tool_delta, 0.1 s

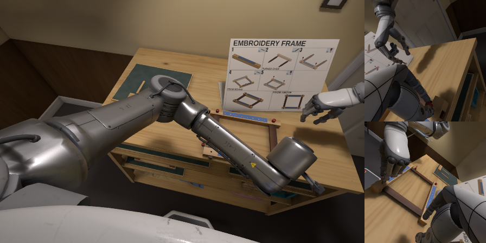R 474 524 368, -4 100 1, -97 -4 23, 17, tips 15 28 134, 17 74 135, 7 47 80, -11 43 71. L 344 571 227, 2 100 3, -74 4 -68, 2, tips 16 -37 134, 18 -61 136, 7 -49 67, -11 -46 60. Base. Head 13 55. Camera 632, 0 82 57, 100 0 0

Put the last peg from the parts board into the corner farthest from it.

R500500500500500500501t501500499i500499500m500500500r500500500 L500500509500500500498t501486496i501514495m500500500r500500500 B500500500 E500500
